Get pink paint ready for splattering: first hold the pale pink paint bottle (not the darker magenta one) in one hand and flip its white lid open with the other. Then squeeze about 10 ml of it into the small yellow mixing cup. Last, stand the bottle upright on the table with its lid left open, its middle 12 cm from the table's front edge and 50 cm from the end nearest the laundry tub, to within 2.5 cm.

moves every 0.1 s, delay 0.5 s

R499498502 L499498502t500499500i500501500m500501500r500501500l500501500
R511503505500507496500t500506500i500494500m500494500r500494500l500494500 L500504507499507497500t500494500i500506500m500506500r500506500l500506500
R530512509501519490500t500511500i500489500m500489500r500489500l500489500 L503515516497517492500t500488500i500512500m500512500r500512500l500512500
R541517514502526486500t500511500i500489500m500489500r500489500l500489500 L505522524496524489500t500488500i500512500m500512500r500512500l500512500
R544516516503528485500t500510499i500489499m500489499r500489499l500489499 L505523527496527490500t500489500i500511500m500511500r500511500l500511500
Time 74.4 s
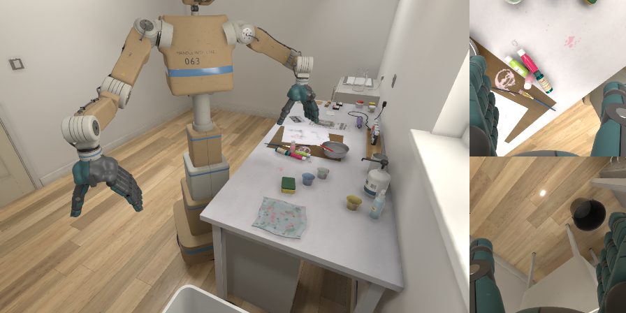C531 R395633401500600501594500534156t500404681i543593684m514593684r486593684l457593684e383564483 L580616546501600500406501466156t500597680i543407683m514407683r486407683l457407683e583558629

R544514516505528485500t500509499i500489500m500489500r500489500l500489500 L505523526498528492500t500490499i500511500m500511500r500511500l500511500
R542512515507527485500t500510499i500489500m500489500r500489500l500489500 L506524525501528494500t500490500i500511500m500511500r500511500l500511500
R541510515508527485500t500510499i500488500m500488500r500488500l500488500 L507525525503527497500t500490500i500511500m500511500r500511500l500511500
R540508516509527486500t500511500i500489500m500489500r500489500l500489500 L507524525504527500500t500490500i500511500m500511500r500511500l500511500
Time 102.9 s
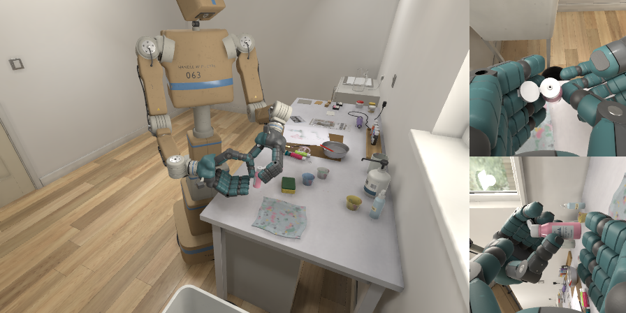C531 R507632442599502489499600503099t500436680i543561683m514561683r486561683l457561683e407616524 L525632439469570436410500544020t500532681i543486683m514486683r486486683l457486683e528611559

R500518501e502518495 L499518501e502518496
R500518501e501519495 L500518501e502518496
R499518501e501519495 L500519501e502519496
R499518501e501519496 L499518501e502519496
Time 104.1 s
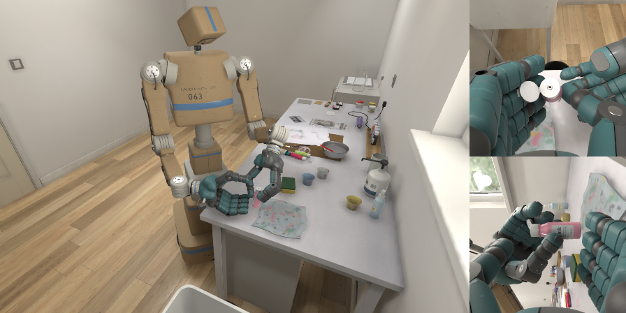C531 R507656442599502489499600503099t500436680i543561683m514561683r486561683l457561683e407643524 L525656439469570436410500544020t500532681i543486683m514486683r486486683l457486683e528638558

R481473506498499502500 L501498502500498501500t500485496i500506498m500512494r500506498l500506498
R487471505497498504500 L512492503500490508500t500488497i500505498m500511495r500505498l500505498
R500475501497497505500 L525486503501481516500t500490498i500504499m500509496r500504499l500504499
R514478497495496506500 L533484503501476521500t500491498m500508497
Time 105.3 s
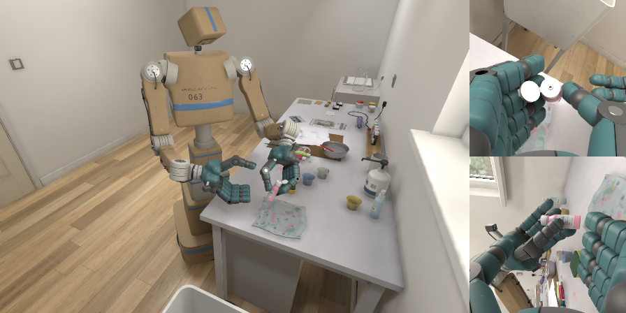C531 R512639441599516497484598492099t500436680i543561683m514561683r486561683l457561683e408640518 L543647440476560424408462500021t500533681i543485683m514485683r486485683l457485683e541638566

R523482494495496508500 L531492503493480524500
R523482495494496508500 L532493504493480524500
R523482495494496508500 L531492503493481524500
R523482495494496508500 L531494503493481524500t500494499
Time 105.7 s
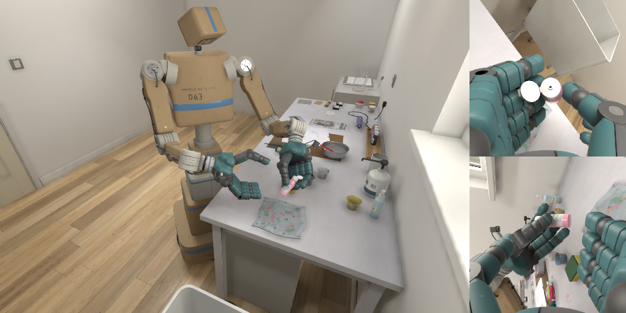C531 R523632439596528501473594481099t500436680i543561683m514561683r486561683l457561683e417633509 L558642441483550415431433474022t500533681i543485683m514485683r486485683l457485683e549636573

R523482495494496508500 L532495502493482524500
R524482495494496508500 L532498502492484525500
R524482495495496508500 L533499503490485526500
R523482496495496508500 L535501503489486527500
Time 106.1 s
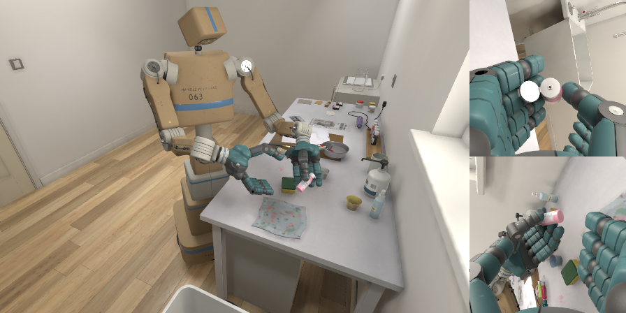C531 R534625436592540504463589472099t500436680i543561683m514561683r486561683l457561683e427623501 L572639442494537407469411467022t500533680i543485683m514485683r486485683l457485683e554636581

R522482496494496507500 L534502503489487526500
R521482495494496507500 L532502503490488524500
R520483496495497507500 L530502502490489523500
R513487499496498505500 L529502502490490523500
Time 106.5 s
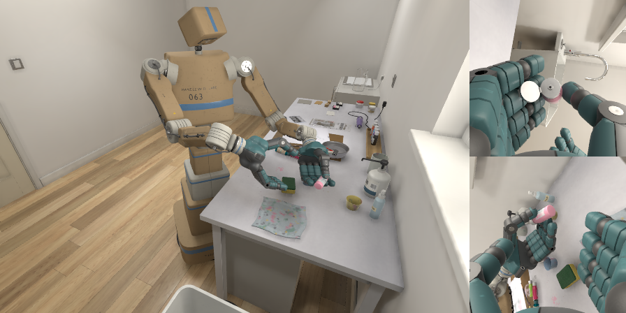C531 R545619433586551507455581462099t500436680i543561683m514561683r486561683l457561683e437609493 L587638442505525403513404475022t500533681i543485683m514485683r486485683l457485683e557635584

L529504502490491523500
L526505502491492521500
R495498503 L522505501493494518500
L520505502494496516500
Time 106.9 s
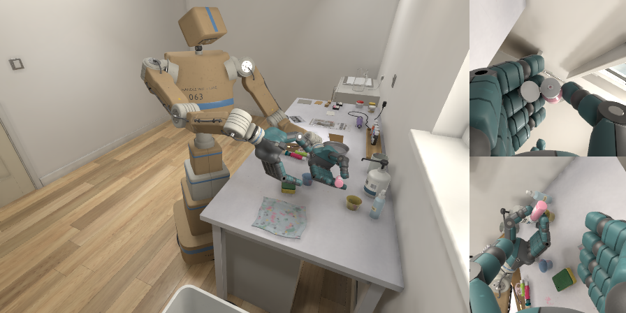C531 R556613430579561508450572453099t500436680i543561683m514561683r486561683l457561683e447589487 L603640443515514402552414496022t500533681i543485683m514485683r486485683l457485683e560633586

L519506503493498515500
L519507502493499515500
L520508502493499515500
L521508502493499516500
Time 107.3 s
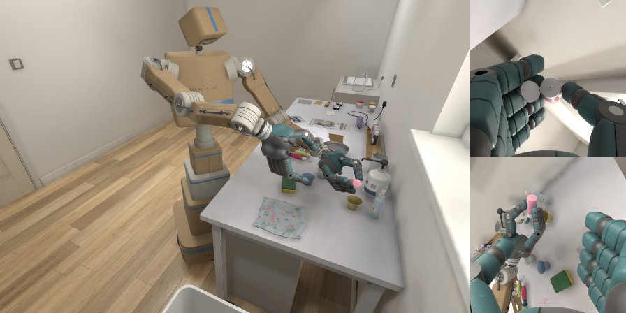C531 R559611429577564508448569450099t500436680i543561683m514561683r486561683l457561683e451577486 L616643444524506403576437515022t500533681i543485683m514485683r486485683l457485683e561632583

L516506502495498512500
hold
hold
L497497502500500500500
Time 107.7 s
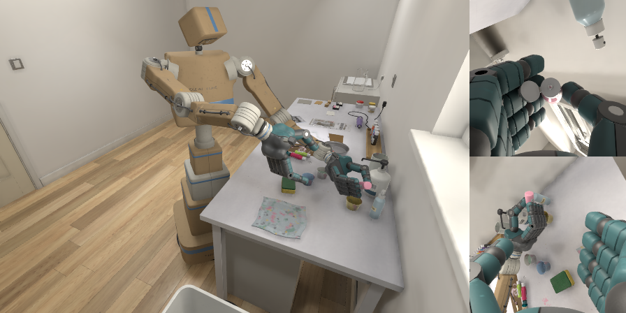C531 R559611429577563507448569450099t500436680i543561683m514561683r486561683l457561683e451577486 L625647444525503403588458522022t500533681i543485683m514485683r486485683l457485683e563629579

L498497502
hold
Lt500493498i500503499r500502500l500503499
L495497501t500487496i500505498m500508497r500504499l500505498
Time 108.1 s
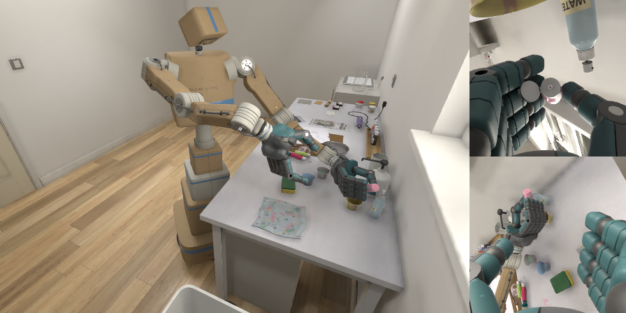C531 R559611429577563508448569450099t500436680i543561683m514561683r486561683l457561683e451577486 L631650444526500404593472525022t500533681i543485683m514485683r486485683l457485683e565626573

L490496500t500480493i500508497m500511496r500507498l500508497
L490496500t500479493i500509497m500511495r500508497l500509497
L495496500499500500500
L498497501m500512495
R496498505
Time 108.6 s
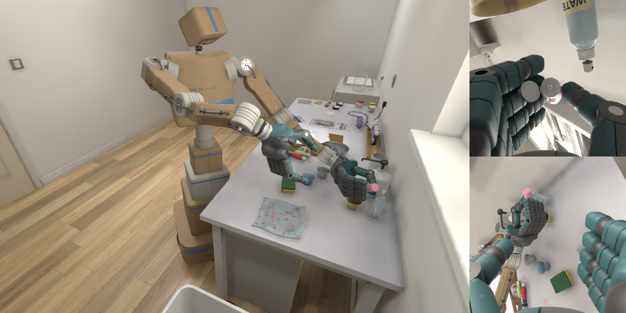C531 R559611429577563508448569450099t500436680i543561683m514561683r486561683l457561683e451577486 L631650444526500403593472525022t500533681i543485683m514485683r486485683l457485683e565626573

Lt500484496i500507498m500510496r500507498l500507498
Lt500487497i500506498m500509497r500505499l500506498
Lm500509496
Lr500505498
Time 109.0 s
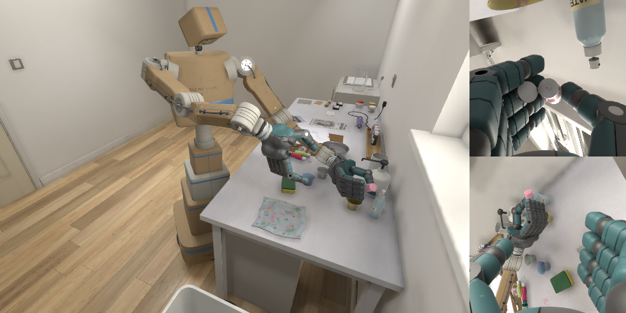C531 R559611429577563508448569450099t500436680i543561683m514561683r486561683l457561683e451577486 L628650444526500404593472525020t500531680i543485683m514485683r486485683l457485683e564627574

hold
hold
hold
hold
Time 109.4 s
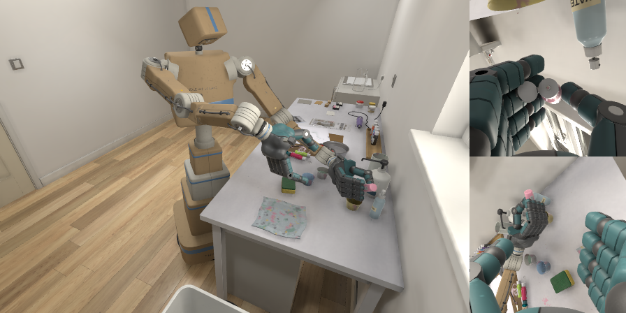C531 R559611429577563507448569450099t500436680i543561683m514561683r486561683l457561683e451578486 L628650444526499403593472525020t500531680i543485683m514485683r486485683l457485683e564627574

hold
Lt500490501i500513495m500513495r500513495l500513495
Lt500487500
Lm500512495r500512495
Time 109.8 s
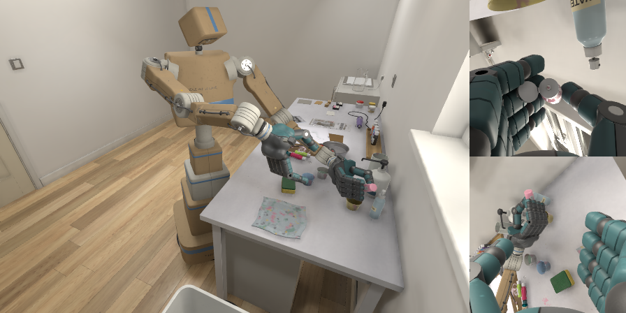C531 R559611429577563508448569450099t500436680i543561683m514561683r486561683l457561683e451578486 L628650444526500403593472525020t500532680i543485683m514485683r486485683l457485683e564627574

Lt500483497m500507497r500507497
hold
Lm500505498r500505498
hold
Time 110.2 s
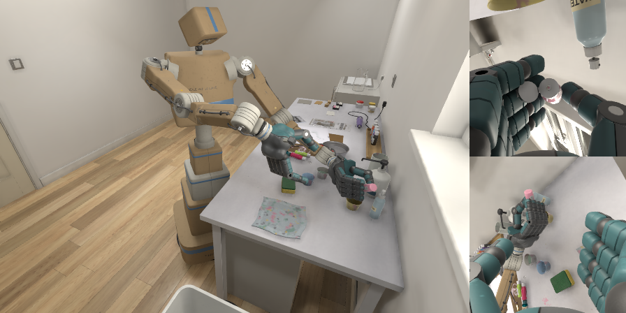C531 R559611429577563508448569450099t500436680i543561683m514561683r486561683l457561683e451578486 L628650444526500403593472525020t500532681i543486683m514486683r486486683l457486683e564627574

hold
hold
hold
hold
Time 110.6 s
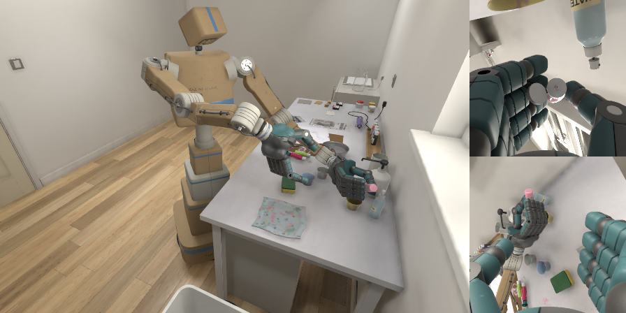C531 R559611429577563508448569450099t500436680i543561683m514561683r486561683l457561683e451578486 L628650444526500403593472525020t500536683i543489682m514490682r486489682l457490682e564627574

hold
hold
hold
hold
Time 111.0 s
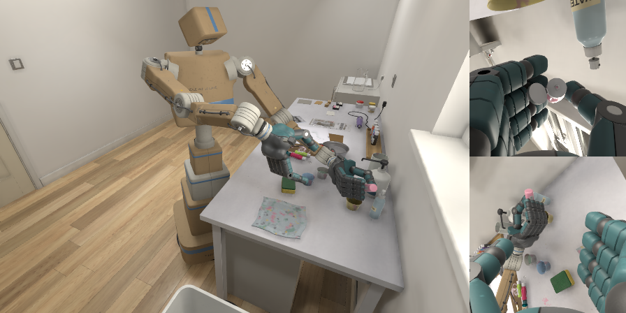C531 R559611429577563508448569450099t500436680i543561683m514561683r486561683l457561683e451578486 L628650444526500403593472525020t500536683i543489682m514489682r486489682l457490682e564627574

hold
hold
hold
hold
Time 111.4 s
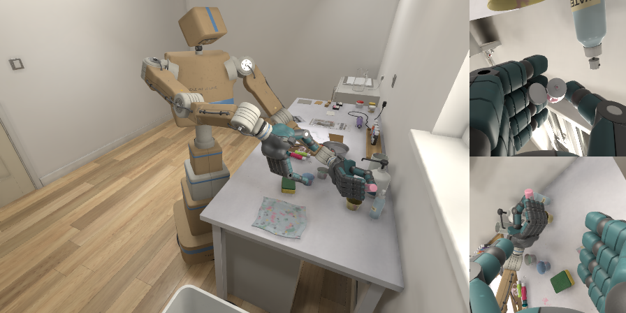C531 R559611429577563508448569450099t500436680i543561683m514561683r486561683l457561683e451578486 L628650444526500403593472525020t500536683i543489682m514489682r486489682l457490682e564627574

Lt500492497i500502501m500497501r500497501l500502501
hold
hold
Lt500494498i500505500l500505500
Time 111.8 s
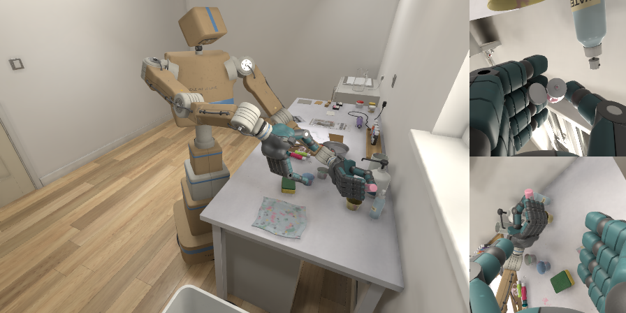C531 R559611429577563508448569450099t500436680i543561683m514561683r486561683l457561683e451578486 L628650444526500403593472525020t500536683i543489682m514489682r486489682l457490682e564627574

Lt500493497i500501499m500502499r500501499l500501499
Lt500492498i500502499r500502499l500502499
hold
Lt500493499
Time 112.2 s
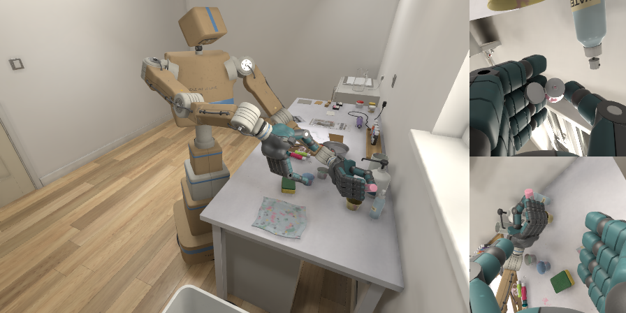C531 R559611429577563508448569450099t500436680i543561683m514561683r486561683l457561683e451578486 L628650444526500403593472525022t500535683i543487684m514487684r486487684l457487684e564627574

hold
hold
hold
hold
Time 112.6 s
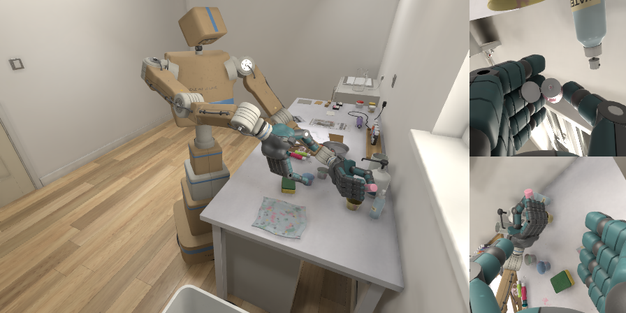C531 R559611429577563508448569450099t500436680i543561683m514561683r486561683l457561683e451578486 L628650444526500403593472525022t500534681i543486684m514486684r486486684l457486684e564627574

L497496501
hold
hold
hold
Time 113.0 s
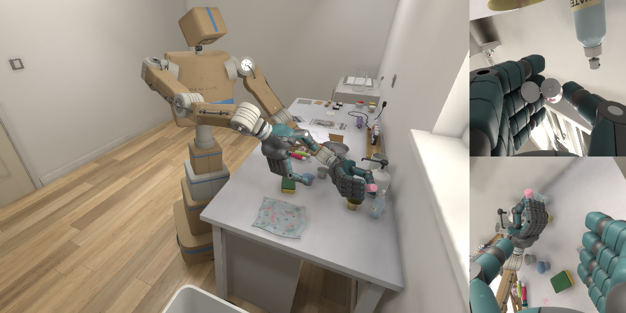C531 R559611429577563508448569450099t500436680i543561683m514561683r486561683l457561683e451578486 L628650444526500403593472525022t500533681i543486684m514486684r486486684l457486684e564627574

L499498502501501500500t500489497i500505498m500506498r500506498l500505498
L501499502t500482494i500508497m500509496r500509496l500508497
Lt500475491i500511496m500512495r500512495l500511496
hold
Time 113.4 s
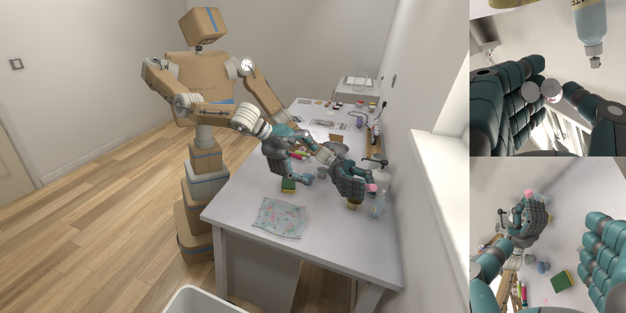C531 R559611429577563508448569450099t500436680i543561683m514561683r486561683l457561683e451578486 L628650444526500404593472525022t500533682i543486684m514486684r486486684l457486684e564627574

hold
R495497505 Lr500512495
Lm500512495
R496498505
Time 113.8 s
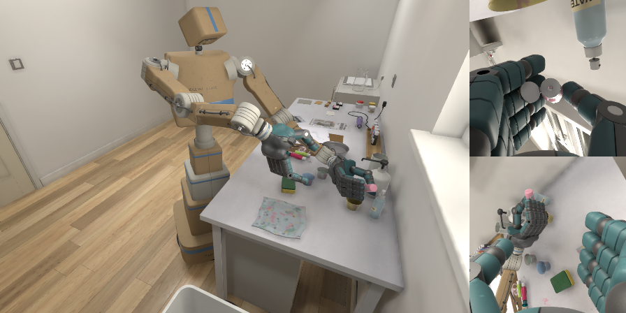C531 R559611429577563508448569450099t500436680i543561683m514561683r486561683l457561683e451578486 L629650444525500403593472524021t500533681i543486684m514486684r486486684l457486684e564627574

hold
hold
hold
hold
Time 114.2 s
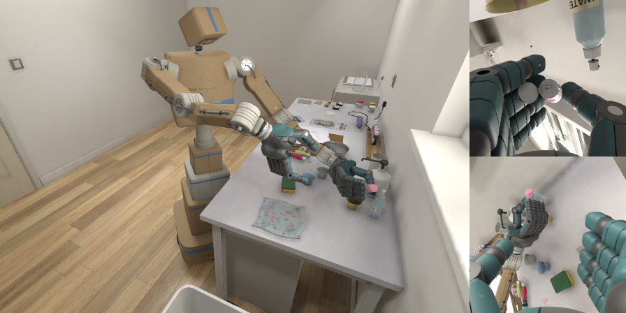C531 R559611429577563507448569450099t500436680i543561683m514561683r486561683l457561683e451578486 L629650444525500403593472524019t500532681i543486684m514486684r486486684l457487684e564627574

hold
hold
hold
hold
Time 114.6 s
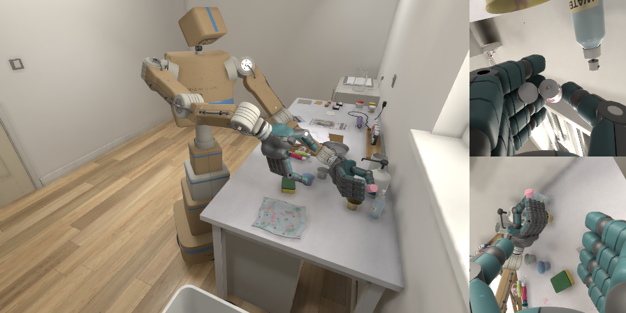C531 R559611430577563507448569450099t500436680i543561683m514561683r486561683l457561683e451578487 L629650444525500403593472524019t500532681i543486684m514486684r486486684l457487684e564627574

Lt500480494i500509497m500511496r500511496l500509497
Lt500485496i500507497m500508496r500509496l500507497
Lt500488497i500506498m500507497r500507497l500506498
Lt500490498i500505498m500506497l500505498
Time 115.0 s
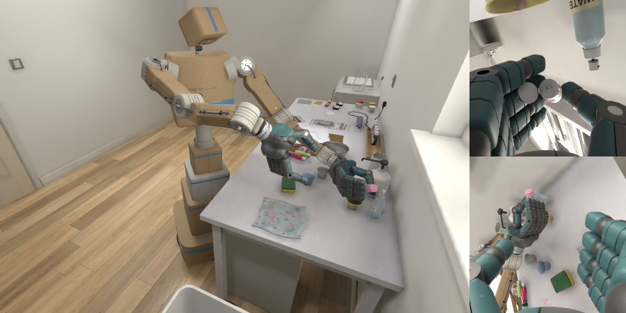C531 R559611430577563508448569450099t500436680i543561683m514561683r486561683l457561683e451578487 L629650444525500403593472524019t500532681i543486684m514486684r486486684l457487684e564627574

Lt500491499i500504499m500506498r500506498l500504499
Lt500492499m500505498r500505498
Lt500492498i500503499l500503499
Lt500492498
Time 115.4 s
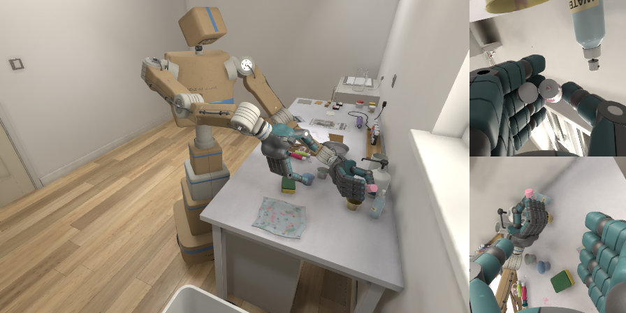C531 R559611430577563508448569450099t500436680i543561683m514561683r486561683l457561683e451578487 L629650444525500403593472524020t500532681i543486684m514486684r486486684l457486684e564627574

Lt500493498m500504498r500504498
hold
hold
L498490500t500491498m500505498r500505498
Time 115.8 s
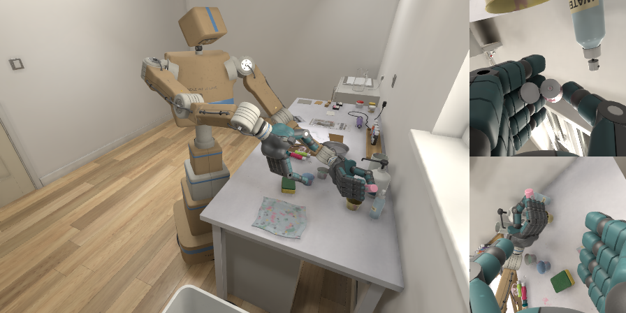C531 R559611430577563508448569450099t500436680i543561683m514561683r486561683l457561683e451578487 L629650444525500403593472524021t500533681i543487684m514487684r486486684l457487684e564627574

L499484499499499500500t500485496i500506498m500508497r500508497l500506498
L499486500t500478493i500509497m500511496r500511496l500509497
L498493501500500500500t500475491i500510496m500512495r500512495l500510496
hold
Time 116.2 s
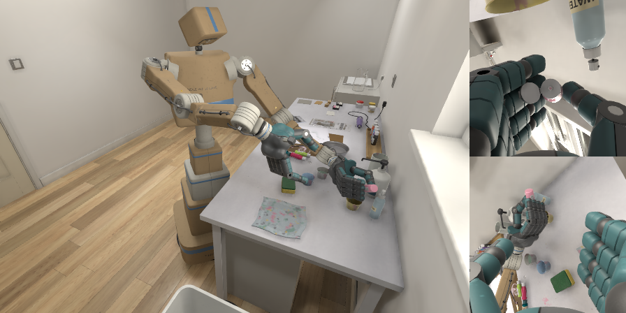C531 R559611430577563508448569450099t500436680i543561683m514561683r486561683l457561683e451578487 L629650444525500403593472524021t500534681i543487684m514487684r486486684l457487684e564627574

Lt500476492
hold
hold
hold
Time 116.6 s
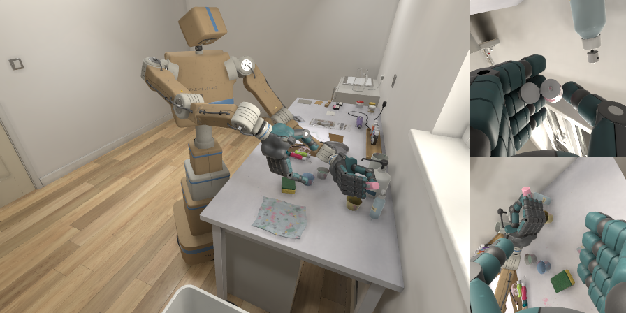C531 R558611430577563508448569450099t500436680i543561683m514561683r486561683l457561683e451578487 L629646444526500403593473525020t500533681i543487684m514487684r486487684l457487684e565627575

hold
hold
hold
hold
